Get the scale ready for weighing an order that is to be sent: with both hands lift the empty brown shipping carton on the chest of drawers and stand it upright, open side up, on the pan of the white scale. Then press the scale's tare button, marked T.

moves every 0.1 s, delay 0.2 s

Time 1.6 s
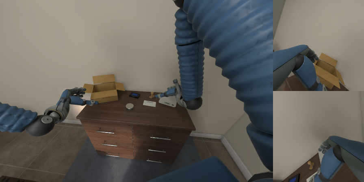C533 R552605405448556565579503561141t527491698i537658699m507658700r478659694e532473325 L411599385550545574576518437141t526509698i537342699m507342699r478340694e348498273

R425518491506500506500e498518515 L475528501504500493500
R424518489506500506500e502522519 L477528502504501493500
R424517488507500506500e496526519 L478528503504501492500
R424516487507501506500e497531522 L480528504504501492500
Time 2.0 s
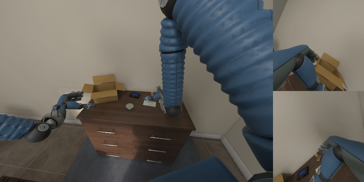C533 R529610404447549570580502560141t527491698i537658699m507658700r478659694e527479328 L404606386554538575576515437141t526509698i537342699m507342699r478340694e340510271

R425516487508501506500e490536521 L482528504504501492500
R425516486508501506500e493542525 L483528505505502492500
R425516486508501506500e494549527 L485528507505502492500
R425515486509501506500e490553525 L486528508505503491500
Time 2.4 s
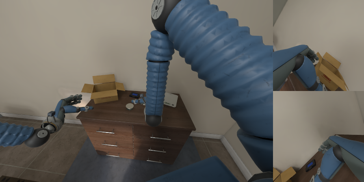C533 R507614401448541575582501557141t527491698i537658699m507658700r478659694e523489333 L398614387559530575576511436141t526509698i537342699m507342699r478341694e336521269

R425515487509501507500e483555519 L487528509504503491500
R425515488510501507500e479561516 L489528510504504490500
R425515489511501507500e471561508 L490528512504505490500
R428515492511501507500e468560502 L492527513504506490500
